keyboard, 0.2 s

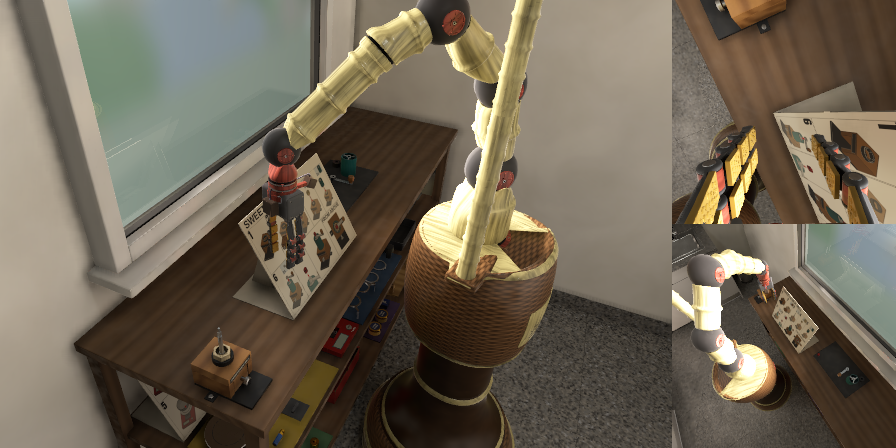R -96 782 979, 0 100 -1, -71 0 70, 61. Base. Camera 1823, 2 58 81, 100 -4 0

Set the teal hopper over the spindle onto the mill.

> d25 r2 w41 q2 z2
